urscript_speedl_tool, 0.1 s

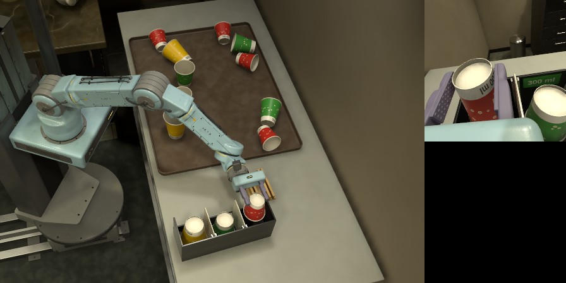R 183 1323 711, 30 1 -95, -95 -1 -30, 50. Base. Camera 2335, 4 82 58, 100 -5 0

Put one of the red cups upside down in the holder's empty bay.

speedl(in_tool([-0.191, 0.006, 0.001, 0.00, 0.00, 0.00]), a=5)
rq_move(78)
set_base([0.000, 0.000, 0.00])
